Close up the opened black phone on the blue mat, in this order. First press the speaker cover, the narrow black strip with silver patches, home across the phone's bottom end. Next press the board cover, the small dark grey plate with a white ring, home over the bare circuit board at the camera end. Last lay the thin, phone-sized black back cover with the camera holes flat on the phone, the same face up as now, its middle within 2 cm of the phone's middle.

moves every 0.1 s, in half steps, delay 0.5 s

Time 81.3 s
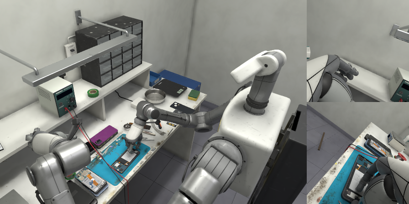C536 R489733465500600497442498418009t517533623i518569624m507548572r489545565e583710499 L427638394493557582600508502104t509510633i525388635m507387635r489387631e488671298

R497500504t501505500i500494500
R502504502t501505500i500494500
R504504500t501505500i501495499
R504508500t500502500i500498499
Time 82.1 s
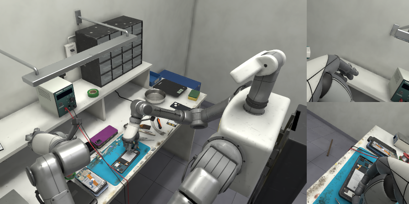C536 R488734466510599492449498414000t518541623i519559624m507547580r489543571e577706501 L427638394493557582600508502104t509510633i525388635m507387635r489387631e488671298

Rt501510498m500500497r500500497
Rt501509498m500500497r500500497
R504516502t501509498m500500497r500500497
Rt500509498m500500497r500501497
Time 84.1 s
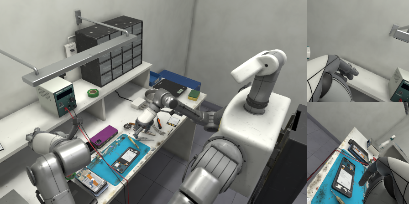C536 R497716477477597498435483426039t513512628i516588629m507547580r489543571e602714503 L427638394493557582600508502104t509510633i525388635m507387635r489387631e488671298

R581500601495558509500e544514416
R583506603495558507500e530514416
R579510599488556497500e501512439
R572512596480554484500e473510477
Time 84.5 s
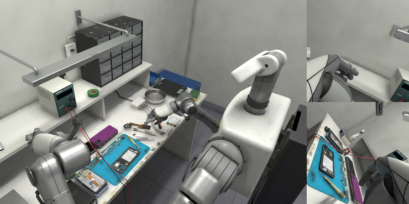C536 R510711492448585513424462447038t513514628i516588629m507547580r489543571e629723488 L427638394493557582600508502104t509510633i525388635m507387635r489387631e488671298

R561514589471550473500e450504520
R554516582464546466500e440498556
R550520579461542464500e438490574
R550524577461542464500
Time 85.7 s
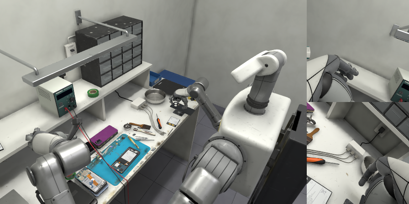C536 R553719548500600508414496551038t513513628i516588629m507547580r489543571e625723487 L427638394493557582600508502104t509510633i525388635m507387635r489387631e488671298

hold
R500510498
R498524496500500498500
R498536496
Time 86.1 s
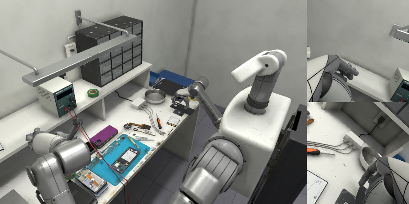C536 R556722552502600504416499554038t513513628i516588629m507547580r489543571e626723489 L427638394493557582600508502104t509510633i525388635m507387635r489387631e488671298

R498542496
R500538498
R502528500
R502520500
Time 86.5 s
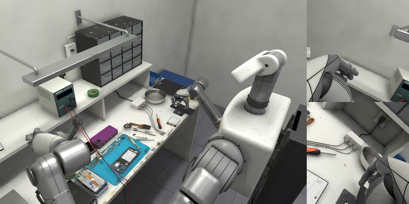C536 R556723552502600505416499554038t513513628i516588629m507547580r489543571e626723488 L427638394493557582600508502104t509510633i525388635m507387635r489387631e488671298

R502516500
R502512500
R502508500
R502506500
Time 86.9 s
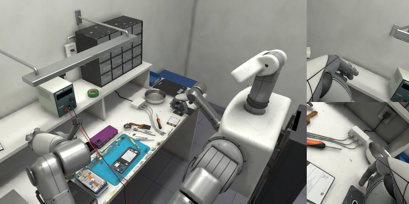C536 R555732551503600504416500554038t513513628i516588629m507547580r489543571e628724485 L427638394493557582600508502104t509510633i525388635m507387635r489387631e488671298

R502508500
hold
hold
Rt501503497i501496497
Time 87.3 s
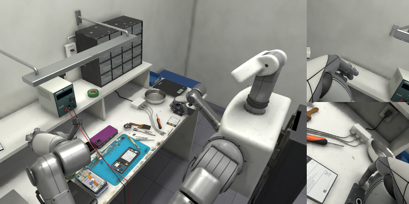C536 R555735551503600505416500554038t513513628i516588629m507547580r489543571e629725483 L427638394493557582600508502104t509510633i525388635m507387635r489387631e488671298

Rt501505495i500494495
hold
Rt500502501i500497501
Rt500504503i502492501m500500498r500501498
Rt500505503m500500496r500500497
Rt500506501i501491499r500500497
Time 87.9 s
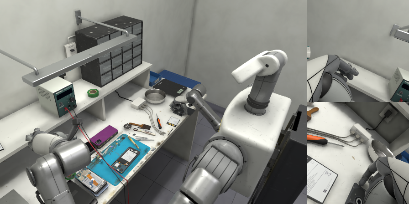C536 R555735551503600505416500554038t513513627i516588628m507547580r489543571e629725483 L427638394493557582600508502104t509510633i525388635m507387635r489387631e488671298

R504502502t500506499m500500497r500500497
R504498500t500506499m500500497r500500497
R504492500500502500500
R502484498t500507499m500500497r500500497
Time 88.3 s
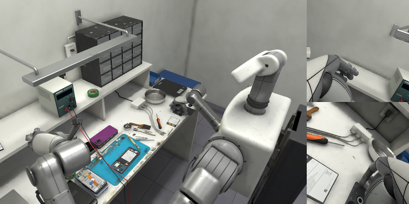C536 R555735551503600505416500554036t514515625i516588626m507547580r489543571e629725482 L427638394493557582600508502104t509510633i525388635m507387635r489387631e488671298

R493472489500500500500t500507499m500500497r500501497
R483462474
R464458450t500507499m500501498r500501498e459504491
R449458428500498500500e450506486
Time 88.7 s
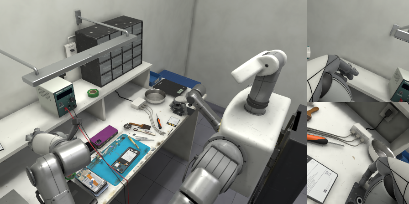C536 R555735551503600504416501554036t513514626i516587627m507547575r489544567e629725483 L427638394493557582600508502104t509510633i525388635m507387635r489387631e488671298

R439464413e466502498
R437472411500498500500e474498503
R437480411498498500500e477496511
R437486411498496500500e468496506
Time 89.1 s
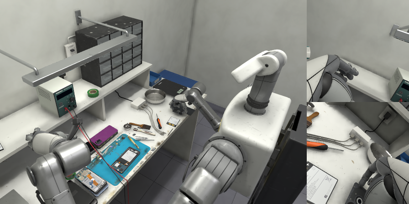C536 R554731549504600504416501554036t513514626i516586627m507547572r489544564e627725484 L427638394493557582600508502104t509510633i525388635m507387635r489387631e488671298

R435490409e467496512
R435490409e460494505
R437492409498498502500e459492511
R435494409498496502500e456488517
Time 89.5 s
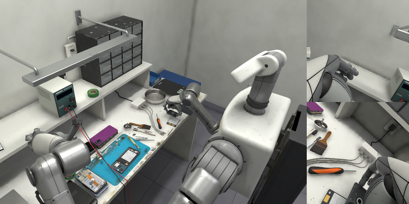C536 R541723532504600505415500553037t513514626i516586627m507548570r489545562e619725482 L427638394493557582600508502104t509510633i525388635m507387635r489387631e488671298

R437498409e447488514
R435500409498498500500e441486509
R435502409498498500500e438480522
R435502409498496500500t500507499i501493499m500500499r500501499e434474522
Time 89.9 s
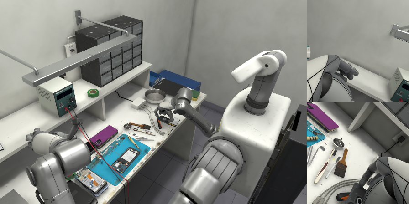C536 R527720513504600505415501552037t513514626i516586627m507548570r489545562e612724484 L427638394493557582600508502104t509510633i525388635m507387635r489387631e488671298

R437504411t500507499e430470523
R437504409t500507499e425464525
R437506409498498502500t500507499e421456528
R437510409498496502500t500507499e414450523
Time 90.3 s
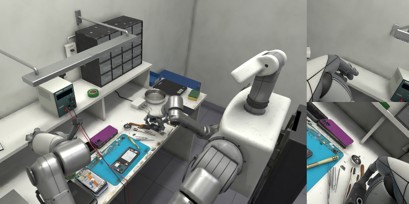C536 R513720494504600505414500551037t513514626i516586627m507548570r489545562e602722486 L427638394493557582600508502104t509510633i525388635m507387635r489387631e488671298

R437512411t500507499e415448510
R437514411498498500500t500507499e419462480
R435518411t500507499e431476448
R437524413498498500500t500507499e442486435 L504498500
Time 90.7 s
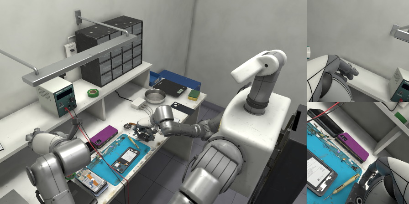C536 R499721474504600505413501549037t513514626i516586627m507548569r489546561e587716491 L427638394493557582600508502104t509510633i525388635m507387635r489387631e488671298

R449524428t500507499
R461524442498498502500t500507499
R475518463t500507499
R487512479t500507499
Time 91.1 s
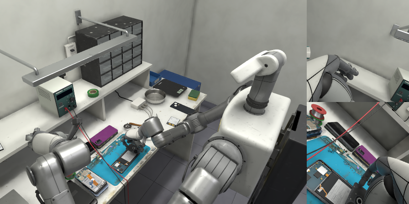C536 R485724456504600506412500548037t513514626i516586627m507548569r489546561e570706492 L427638394493557582600508502104t509510633i525388635m507387635r489387631e488671298

R495506493t500507499
Rt500507499
Rt500507499
Rt500507499
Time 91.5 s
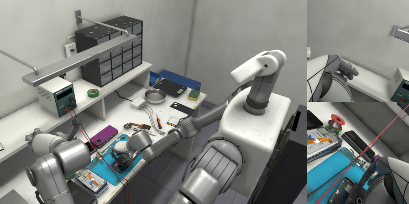C536 R474729441504600506412501548037t513514626i516586627m507548569r489546561e560704480 L427638394493557582600508502104t509510633i525388635m507387635r489387631e488671298

Rt500507499
R498500500497502504500t500507499
R492500501495504507500t500507499
R494504501495504505500t500507499
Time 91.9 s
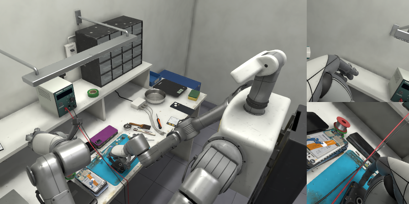C536 R471731437503600505412500547037t513514626i516586627m507548569r489546561e559703477 L427638394493557582600508502104t509510633i525388635m507387635r489387631e488671298

R500508500t500507499
R502508500t500507499
R502506500t500507499
hold
hold
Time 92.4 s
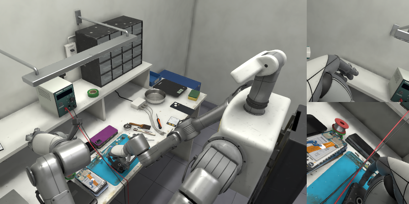C536 R470731437501600503413499549037t513514626i516586627m507548569r489546561e559704477 L427638394493557582600508502104t509510633i525388635m507387635r489387631e488671298

hold
R502502500500502502500e493492505
R500502500502504502500e489488507
R500502500e491490505
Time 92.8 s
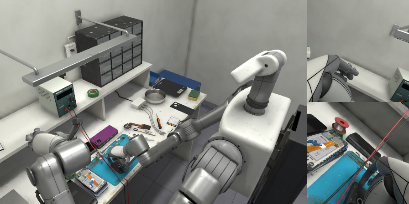C536 R470733437500600502413499549037t513514626i516586627m507548569r489546561e560705477 L427638394493557582600508502104t509510633i525388635m507387635r489387631e488671298

hold
R502502500500500500500
hold
hold
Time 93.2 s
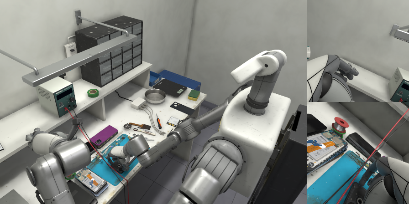C536 R470733437500600502413499550037t513514626i516586627m507548569r489546561e559704477 L427638394493557582600508502104t509510633i525388635m507387635r489387631e488671298

hold
hold
hold
hold
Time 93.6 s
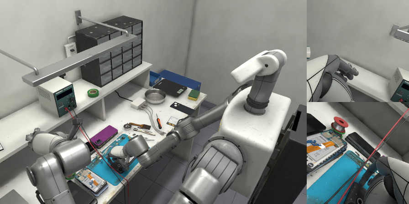C536 R470733437501600502414499551037t513514626i516586627m507548569r489546561e558703478 L427638394493557582600508502104t509510633i525388635m507387635r489387631e488671298

hold
hold
hold
hold
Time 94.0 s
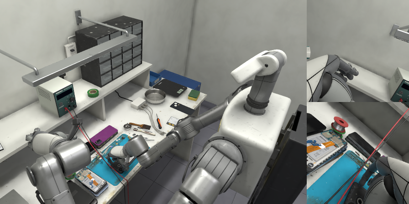C536 R469733437501600502414499551037t513514626i516586627m507548569r489546561e558703478 L427638394493557582600508502104t509510633i525388635m507387635r489387631e488671298

hold
hold
hold
hold
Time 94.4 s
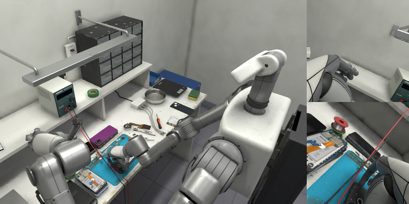C536 R469733437501600502414499551037t513514626i516586627m507548569r489546561e558703478 L427638394493557582600508502104t509510633i525388635m507387635r489387631e488671298

hold
hold
hold
hold
